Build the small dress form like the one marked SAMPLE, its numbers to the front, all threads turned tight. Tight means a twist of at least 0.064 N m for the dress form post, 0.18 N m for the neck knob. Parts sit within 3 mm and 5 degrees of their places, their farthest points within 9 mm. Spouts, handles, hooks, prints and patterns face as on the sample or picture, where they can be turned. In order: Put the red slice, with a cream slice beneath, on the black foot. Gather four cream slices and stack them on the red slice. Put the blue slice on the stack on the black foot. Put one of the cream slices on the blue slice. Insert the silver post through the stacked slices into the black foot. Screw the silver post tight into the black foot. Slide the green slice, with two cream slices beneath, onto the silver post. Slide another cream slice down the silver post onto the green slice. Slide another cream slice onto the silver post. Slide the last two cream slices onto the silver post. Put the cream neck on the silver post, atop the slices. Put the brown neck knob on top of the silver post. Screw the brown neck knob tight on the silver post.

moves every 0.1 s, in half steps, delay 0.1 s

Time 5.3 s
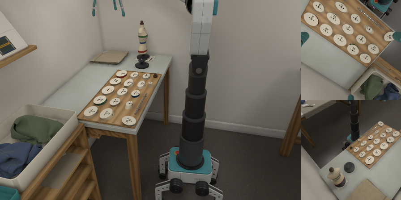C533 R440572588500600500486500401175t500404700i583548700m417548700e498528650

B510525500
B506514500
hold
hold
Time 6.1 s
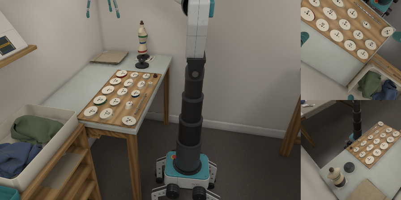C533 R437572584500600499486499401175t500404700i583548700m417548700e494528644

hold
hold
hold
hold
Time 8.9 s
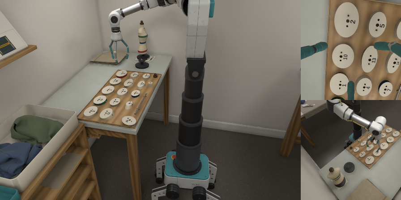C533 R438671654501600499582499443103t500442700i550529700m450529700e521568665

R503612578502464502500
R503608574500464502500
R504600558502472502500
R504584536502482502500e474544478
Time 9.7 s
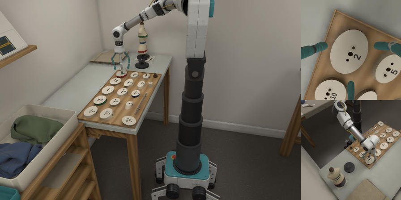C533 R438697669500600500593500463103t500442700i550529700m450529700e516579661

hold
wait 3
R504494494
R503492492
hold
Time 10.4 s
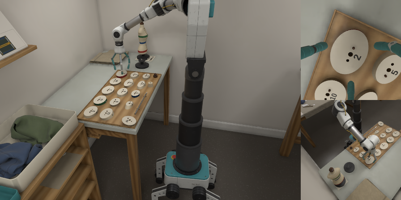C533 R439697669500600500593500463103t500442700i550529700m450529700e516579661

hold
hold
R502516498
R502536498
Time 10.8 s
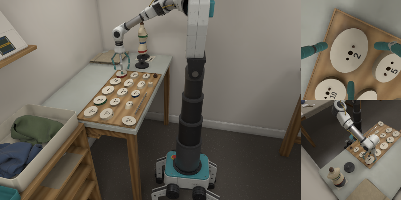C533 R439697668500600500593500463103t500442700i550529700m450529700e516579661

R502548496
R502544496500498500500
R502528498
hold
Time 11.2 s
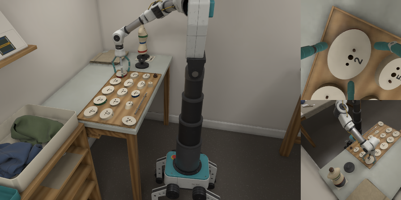C533 R439704668500600500593500464103t500442700i550529700m450529700e515583659

R502502498
Rt500502500i498499500m502499500
Rt500508500i493496500m507496500
Rt500512500i490494500m510494500
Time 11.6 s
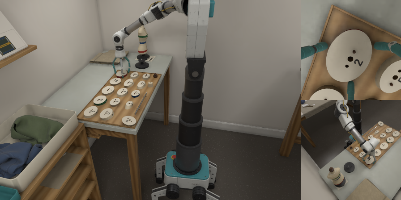C533 R439706668500600500593500464097t500445700i548528700m452528700e514584658

Rt500512500i490494500m510494500
Rt500503499i495497499m504497499
Rt500510498i486491498m514491498
Rt500518497i476485496m524485496
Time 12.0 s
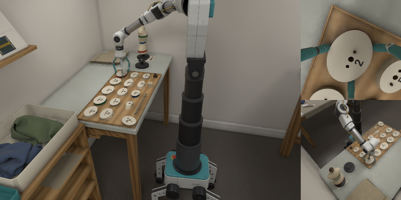C533 R439706668500600500593500464089t500449699i544526699m456526699e514584658

Rt500521498i476485496m525485496
Rm524485496
Ri477484496m523485496
hold
Rm522484496
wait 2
R502482496
R502464494
R497442478i478483496m522484496
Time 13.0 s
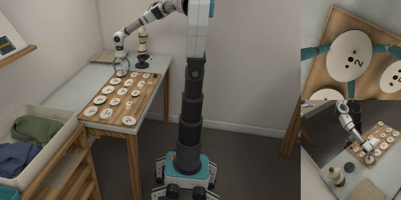C533 R439705668500600500593500464087t500450699i543526699m458526699e515583659

R491430454
R481446419
R471468390
R465490368
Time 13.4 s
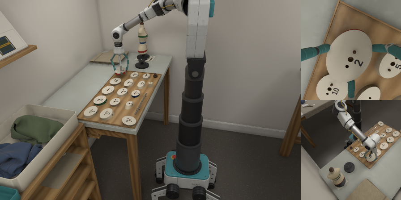C533 R436696660500600500593500464087t500449699i543526699m458526699e514578660

R465500364
R470502378
R475500399t500520498i478482496m521483496
R486498433e471504480
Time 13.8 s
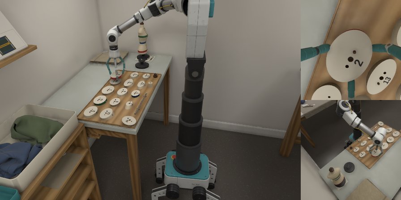C533 R431696640500600500593500464087t500449699i543526699m458526699e507580655

R494498464498500500500e483500489
hold
hold
hold
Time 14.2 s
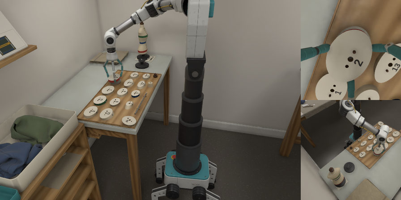C533 R429696634500600500593500464087t500449699i543525699m458525699e505579654

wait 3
Rt500520498m521482496
hold
hold
R492496468
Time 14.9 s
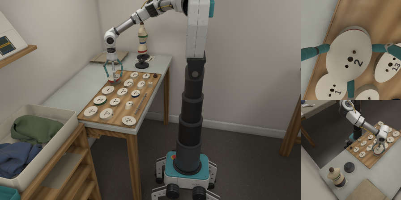C533 R429696634500600499593500464087t500449699i543525699m457525699e505579654

R484496439i479482496m521483496
R474496406
R471494392
R470494384502498500500
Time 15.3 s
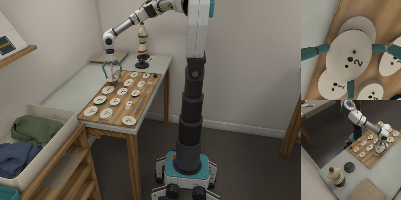C533 R426696624500600499593500464087t500449699i543525699m457525699e499580650

R471496388
R478504409
R486512437
R494516466
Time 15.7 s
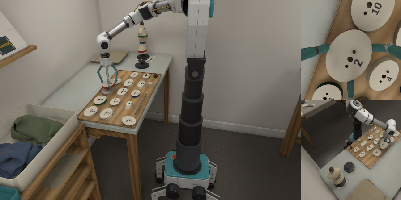C533 R421696608500600500594500465087t500449699i543525699m457525699e492582642

R499514484
R500510494i480481496m520482496
R502508498
R502510498
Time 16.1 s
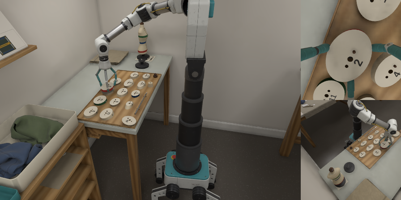C533 R421699605500600500594500465087t500448699i543524699m457524699e491584640

R502510498
R502508498
hold
hold
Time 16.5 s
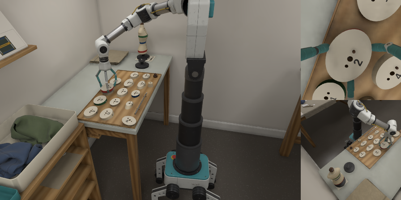C533 R421701605500600500594500465087t500448699i543524699m458524699e491585640

R502496498
R504492496m518483497
hold
R506496496
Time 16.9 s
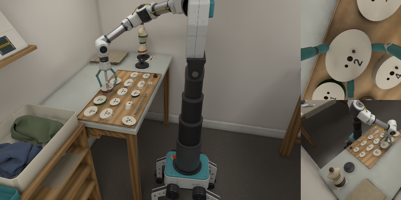C533 R421700605500600500594500465087t500448699i543524699m458524699e491584640

R504500496
R504504496
hold
hold
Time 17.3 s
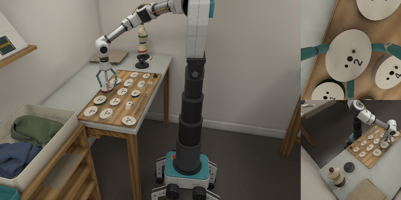C533 R421701605500600500594500465087t500448699i543524699m458524699e491585640

hold
R502504498t500526497i475480495m522480496
R502510498t500531496i470477493m527477494
R502516498t500531495i469476492m528476493
R502518498t500530495
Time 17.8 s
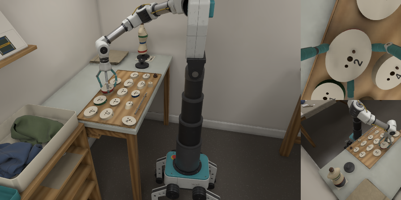C533 R421702605500600500594500465087t500448699i543524699m458524699e491585640

R502516498t500530496
hold
hold
R502502498t500528496i471477493m526477494
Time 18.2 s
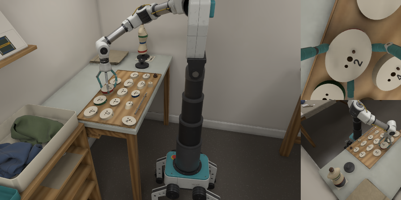C533 R421702604500600500594500465086t500448699i543524699m458524699e490586639

R502492498t500526497i474479495m523478496
R502474498t500525497i476480495m521479496
R504456502t500524497i478481495m520480496
R513436521500496500500t500523498i479481496m520481496
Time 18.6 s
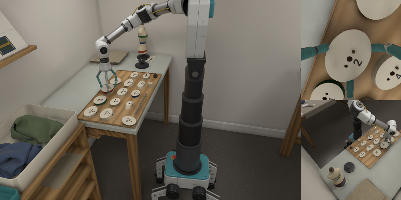C533 R421700605500600500594500465087t500447699i543523699m457523699e491584640

R527428546500490500500i480481496m519482496
R543440579500484500500t500523498i481481496m519483497
R555458601500480500500
R564474614500478498500t500523498i482482496m518484497e579474567
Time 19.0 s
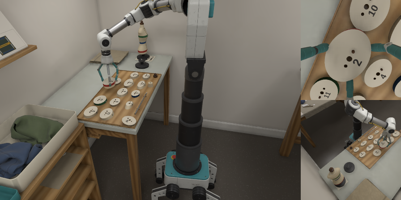C533 R427691615500600500596500472087t500447699i543523699m457522699e499578650

R566478618500476500500e580476563
R566482620500476500500e580474557
R566482620500476500500
R566482620500476500500
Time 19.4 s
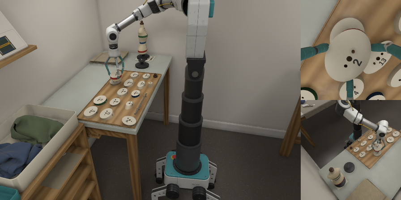C533 R437688635500600500599500485087t500447699i543523699m457522699e512573660

R566482620500476500500
R566482620500476500500
R566482620502476500500
R566482620502476500500
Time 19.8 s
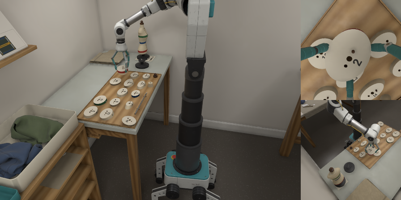C533 R447686655500600500600500499087t500447699i543523699m457522699e526571667

R566482620502476500500
R566482620500476500500
R566484620500476500500t500522498i483482496m517484497
R566488620500476500500
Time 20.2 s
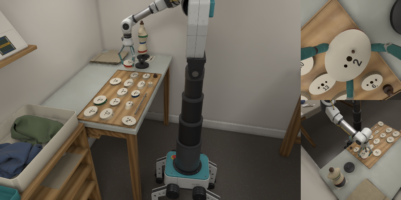C533 R458683675500600500599500512087t500447699i543523699m457522699e537568670

R564492618502476500500
R557500604502480500500
R548504585502484502500
R530504552
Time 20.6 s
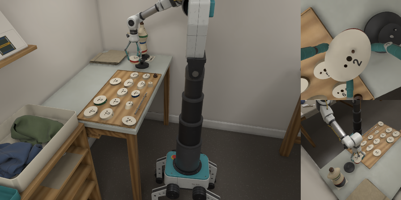C533 R467684694500600500597500524087t500447699i543523699m457522699e543568672

R518500525502494500500
hold
hold
R502496496500500500500
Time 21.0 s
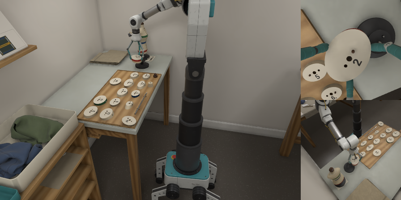C533 R469684697500600500596500527087t500447699i543523699m457522699e544568672

hold
hold
Ri484481496m516485497
hold
hold
R502496496
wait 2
R517494521
R533492550
R547490577
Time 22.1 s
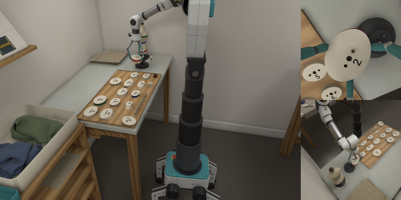C533 R470684699500600500596500527087t500446699i543522699m457522699e545568672

R552492585498500500500
R543500569
R529510544500500500500
R515512519
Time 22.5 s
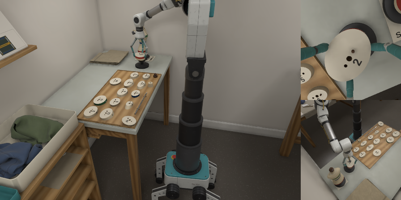C533 R477684712500600499596500527087t500446699i543522699m457522699e546569672

R506510506
R504508500
R502508496
R502508496i484482497m515484497
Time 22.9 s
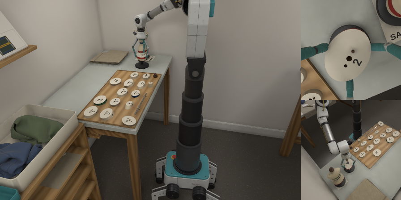C533 R478687714500600500596500527087t500446699i543522699m457522699e546570671

R502508496
R502508496
R504508496
hold
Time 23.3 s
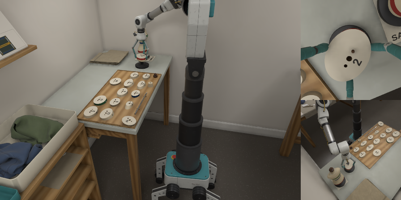C533 R478689713500600500596500527087t500446699i543522699m457522699e545571671

hold
hold
R502504498t500533495i475477494m523479495e482508497
R502510498t500535495i473476493m525478494
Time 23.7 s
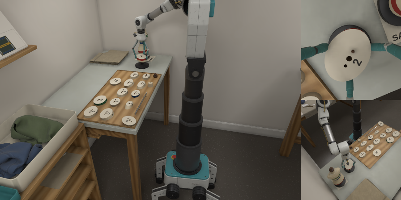C533 R478689713500600500596500527087t500447699i543522699m457522699e545571671

R502514498t500531496m526478494
R502518498
R502518498
R502512496
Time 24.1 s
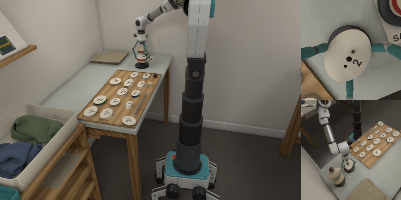C533 R478691714500600500596500526087t500447699i542523699m457522699e543571671

hold
hold
R502504496t500516499i487487498m513489498
R502498496t500499500i500500501m500500501
Ri501500500m499500500
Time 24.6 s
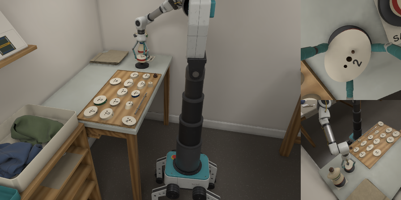C533 R478691714500600500596500526088t500446699i543523699m457522699e543572671

Rt500499500i501500500m499500500
Rt500499500i501500500m499500500
Rt500498500i502501500m498501500
Rt500495500i506504500m494504500
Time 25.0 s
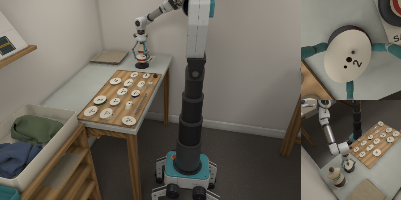C533 R478691714500600500596500527092t500444699i545524699m455524699e543572671

Rt500497500m495504500
Rt500500501i503503500m498503500
Rt500502500
Rt500502500
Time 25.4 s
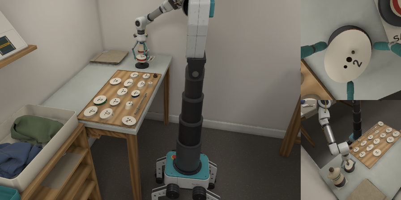C533 R478691714500600500596500527101t500443699i549528699m450528699e543572671

Rt500501500
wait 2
R504472496
R504450494
R503430490
R505426480500504500500t500503500i497498500m503499500
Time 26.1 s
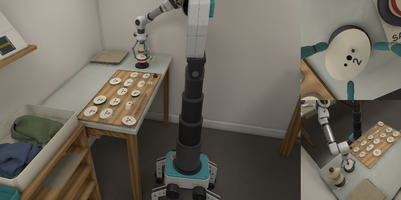C533 R478687713500600500596500527101t500443699i549528699m450528699e546569672

R510444445500514500500t500509500i492496500m508496500
R516466407500524500500t500512500i489494500m511494500
R520486376500532500500t500505500i493496500m506496500
R523496364500534500500t500517498i479488497m521488497
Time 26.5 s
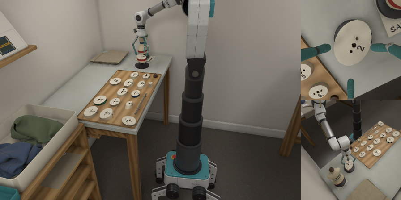C533 R480679704500600500598500519081t500453699i540524699m459523699e555563673

R523506360498536500500t500503500i498499500m502499500
R523516360498536500500t500513499i486492498m514492498
R521532364498536500500t500494501i509505502m492505502
R521546368498534500500
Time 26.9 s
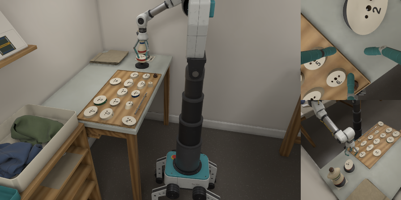C533 R483681682500600501600500499054t500465698i528516698m472516698e560562673

R520558374498534500500
R520566380498532500500
R516566403500526500500
R513562429500518500500
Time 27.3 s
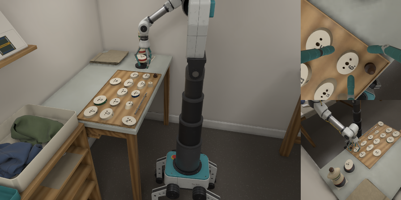C533 R486689665500600500598500482073t500457699i538522700m463522700e558564673

R507542457e472514498
hold
hold
hold
